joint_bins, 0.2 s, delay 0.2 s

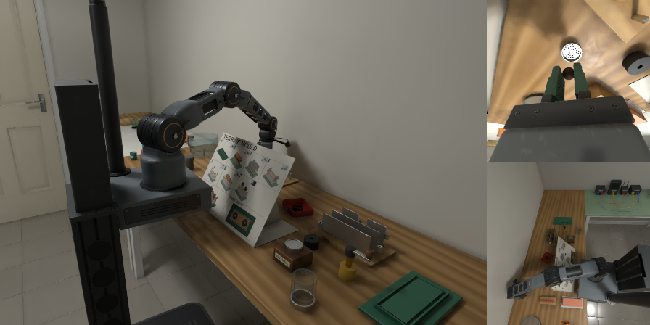R joints -22 66 57 0 57 -121, 620 223 904, 1 -1 -100, -60 -80 0, 19. Torso joints 583. Base. Camera -201 -940 1364, 49 82 -31, 86 -51 2

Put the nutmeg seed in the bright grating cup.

128 128 128 128 128 128 44 128 128 128 128
